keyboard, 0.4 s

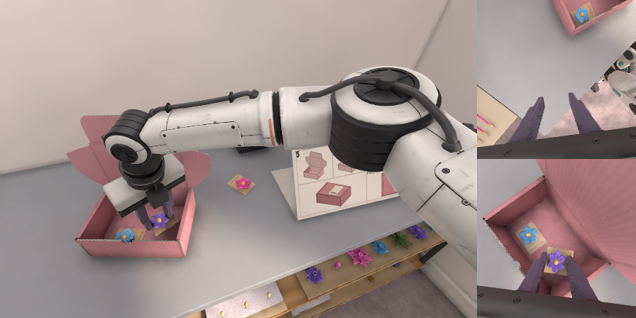R -186 433 297, -15 98 15, 72 0 69, 41. L -463 322 113, 0 100 0, 93 0 -36, 52. Base. Camera 498, 0 65 76, 100 0 0

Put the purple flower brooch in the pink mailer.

R> f38 x3
